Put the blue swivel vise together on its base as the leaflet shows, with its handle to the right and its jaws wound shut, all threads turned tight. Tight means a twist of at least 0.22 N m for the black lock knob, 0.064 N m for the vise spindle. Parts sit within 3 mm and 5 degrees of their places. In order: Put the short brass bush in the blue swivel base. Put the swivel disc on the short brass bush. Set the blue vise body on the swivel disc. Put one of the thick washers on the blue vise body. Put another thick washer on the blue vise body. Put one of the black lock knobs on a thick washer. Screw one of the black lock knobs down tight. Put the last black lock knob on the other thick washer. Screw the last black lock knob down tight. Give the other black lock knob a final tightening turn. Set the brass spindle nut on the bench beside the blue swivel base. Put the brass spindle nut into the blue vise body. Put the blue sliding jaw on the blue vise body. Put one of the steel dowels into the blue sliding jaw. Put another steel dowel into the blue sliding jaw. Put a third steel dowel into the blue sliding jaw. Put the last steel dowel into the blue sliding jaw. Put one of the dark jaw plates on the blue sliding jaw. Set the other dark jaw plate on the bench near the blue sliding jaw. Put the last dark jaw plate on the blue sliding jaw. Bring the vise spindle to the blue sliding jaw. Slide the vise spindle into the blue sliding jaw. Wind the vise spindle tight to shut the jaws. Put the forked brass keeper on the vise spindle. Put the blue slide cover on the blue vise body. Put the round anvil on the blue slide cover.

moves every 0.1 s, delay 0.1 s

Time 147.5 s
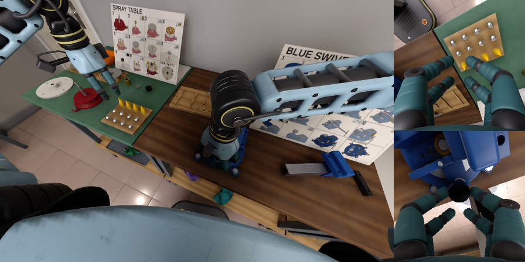C556 R517591287500600500578500438028t518478631i519522631m481516629r481484630e593526282 L433569333500600500434500575016t519517631i519484631m481484631r481516631e387543280

R497500501500525500500t500517493i500473489m500475489r500525489
R493500504500557500500t500518491i500471486m500473486r500527486
R493499507500568500500t500513495i500477491m500487494r500513494
R495499509500571500500t500509497i500483494m500497499r500503499e491484497
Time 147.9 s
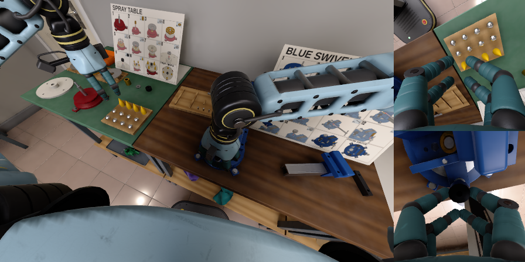C556 R516591287500600500574500432024t518480630i519520631m481506626r481495626e592525282 L433569333500600500434500575016t519517631i519484631m481484631r481516631e386543280

R497499510500571500500t500506498i500489496m500499499r500501499
R499499510501571500500t500502499i500496499m500499499r500501499
R501499509501562500500t500499500i500501500m500500499r500500499
R501499502501521500500t500498500i500503500m500502500r500498500
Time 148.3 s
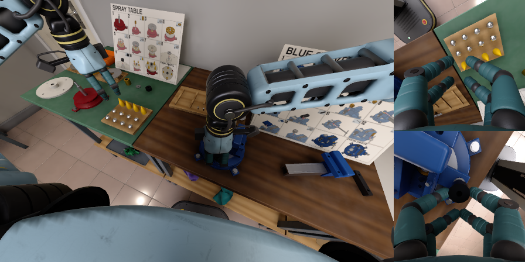C556 R515591291501600500493500400026t518479630i519521631m481507626r481493627e589520281 L433569333500600500434500575016t519517631i519484631m481484631r481516631e386543280

R500499495500475500500t500498500m500502500r500498500
R500500489500443500500
R502500488500432500500m500505501r500496501
R505500488500429500500t500501500m500510503r500490503e508513503
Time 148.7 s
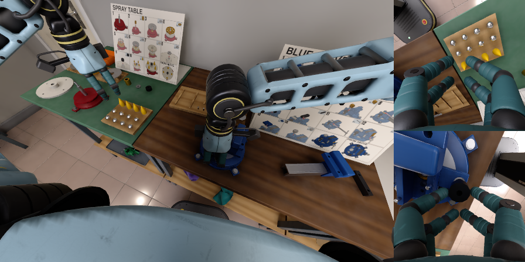C556 R515591291500600500501500400031t518477630i519524631m481509626r481492627e589521281 L433569333500600500434500575016t519517631i519484631m481484631r481516631e387543280

R507499489500429501500t501503500i500496500m500510504r500490504e510513501
R508500490500430500500t501503501m500507504e510514501
R509500493500438500500t500501500i500496500r500496502e510514500
R504500497500479500500t500508497i500487495m500488496r500512496e503505500
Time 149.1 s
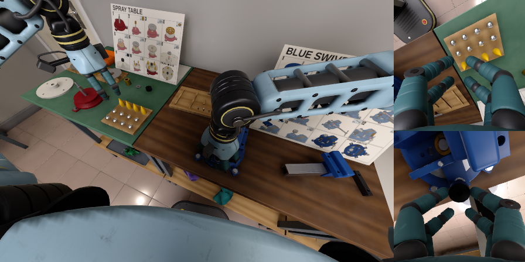C556 R517591287500600500578500438028t519478631i519522631m481518630r481483630e593526282 L433569333500600500434500575016t519517631i519484631m481484631r481516631e386543280

R497500501500525500500t500517493i500473488m500474488r500526488e496495500
R493500505500557500500t500521491i500469484m500470484r500530484
R493499507500568500500t500518493i500473487m500482490r500519490
R495499509500571500500t500517494i500474489m500487493r500513493
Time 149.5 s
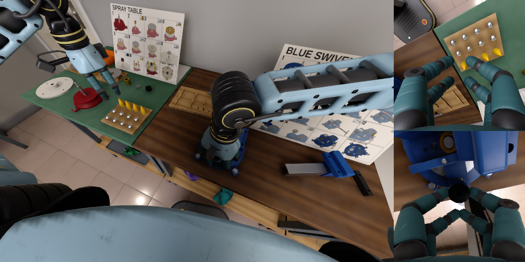C556 R517591287500600500580500440024t519480630i519520630m481506626r481494626e592525282 L433569333500600500434500575016t519517631i519484631m481484631r481516631e386543280

R497499510500571500500t500512496i500481493m500491496r500509496e493483496
R500499510501571500500t500504499i500493498m500497499r500503499
R501499509501562500500t500499500i500501500m500501500r500499500
R501499502501521500500t500497500i500503500m500503500r500497500
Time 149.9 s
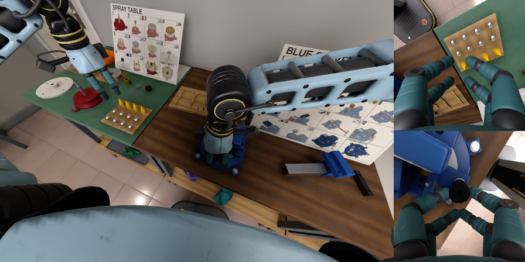C556 R515591291500600500493500400025t518480630i519521630m481506627r481494626e589520281 L433569333500600500434500575016t519517631i519484631m481484631r481516631e386543280

R500499495500475500500
R500499489500443500500
R502500488500432500500
R504500488500429500500m500502500r500498500
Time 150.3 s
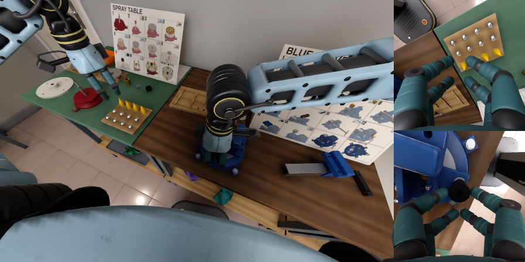C556 R515591291500600500501500400031t518477630i519523631m481509627r481492626e589521281 L433569333500600500434500575016t519517631i519484631m481484631r481516631e387543280

R507500489500429500500t500502501i500496500m500510504r500489504e509514502
R509500490500429500500e511513500
R509500493500438500500t500503501m500508504r500492504e510513500
R503500497500479500500t500502499i500495499m500498500r500502500e503504500
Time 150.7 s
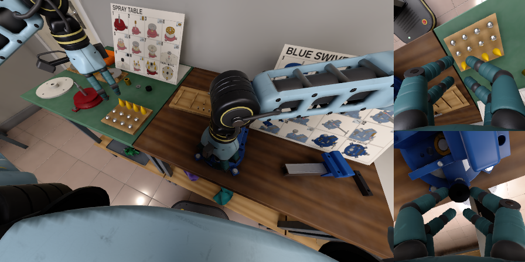C556 R517591287500600500578500438028t518477631i519522631m481515629r481485629e592526282 L433569333500600500434500575016t519517631i519484631m481484631r481516631e387543280

R497500502500526500500t500512496i500481493m500482493r500518493
R493500505500557500500t500519492i500470486m500471485r500529485
R493500507500568500500r500524487
R495499509500570500500t500517494i500473488m500486493r500514493
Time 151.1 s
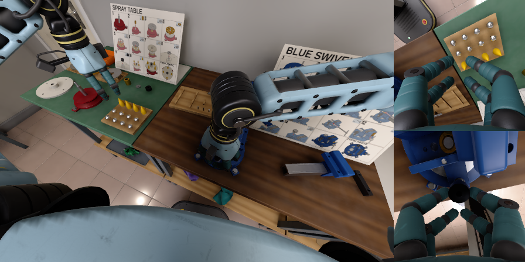C556 R517591287500600500580500440025t518479630i519520630m481509628r481491628e592525282 L433569333500600500434500575016t519517631i519484631m481484631r481516631e386543280

R497499510501571500500t500512496i500481493m500491496r500509496e493483496
R500499510501571500500t500504499i500493498m500497499r500503499
R501499509501563500500t500499500i500501500m500501500r500499500
R501499502500521500500t500497500i500503500m500503500r500497500
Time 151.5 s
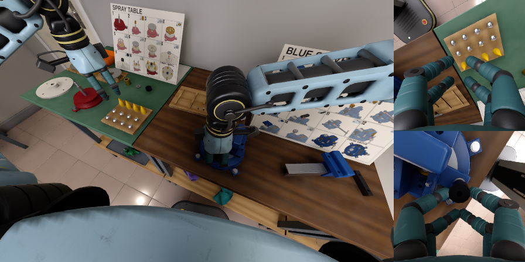C556 R515591291501600500493500400025t518480630i519521631m481506627r481494626e589520281 L433569333500600500434500575016t519517631i519484631m481484631r481516631e386543280

R500500495500474500500
R500500490500443500500
R502500488500432501500i500499500m500504501r500496501
R504500487500430500500t500501500i500499500m500509502r500491502e508513503
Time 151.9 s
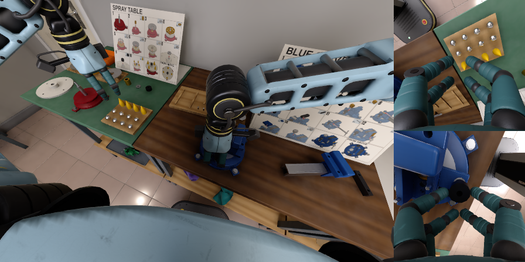C556 R515591291500600500501500400031t518477630i519524631m481508627r481491627e589521281 L433569333500600500434500575016t519517631i519484631m481484631r481516631e387543280

R507499489500429500500t500503501i500496500m500510504r500490504e509512501
R509499490500429500500i500496500r500492504e510513500
R509500493500437500500t500502500i500494499m500499501r500501501e511513500
R503500497500479500500t500512496i500480493m500481493r500519493
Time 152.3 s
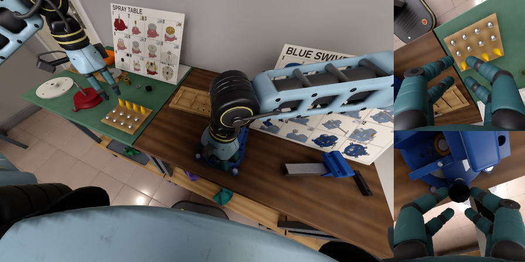C556 R516591287500600500571500430028t518478631i519522631m481516629r481484629e592526282 L433569333500600500434500575016t519517631i519484631m481484631r481516631e386543280

R497500501500526500500t500521490i500468483m500469483r500531483
R493500505500557500500t500519491i500470485m500475486r500525486
R493500507500568500500t500518494i500473489m500486493r500514493
R495499509501570500500t500514496i500477491m500489496r500511496e491484497
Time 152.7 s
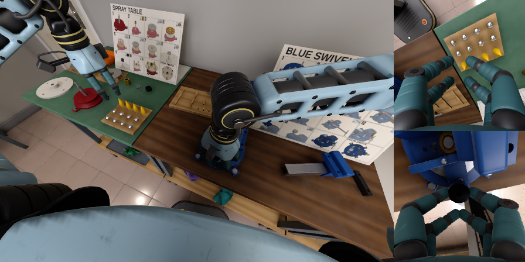C556 R516591287500600500573500432024t518480630i519520630m481505626r481495626e592526282 L433569333500600500434500575016t519517631i519484631m481484631r481516631e386543280

R497499510501571500500t500510497i500483494m500492497r500508497e492483496
R500499510501571500500t500504498i500494498m500497498r500503498e494484495
R501499509500563500500t500499500i500501500m500501499r500499499e496487495
R501500502500521501500t500498500i500502500m500502499r500498499
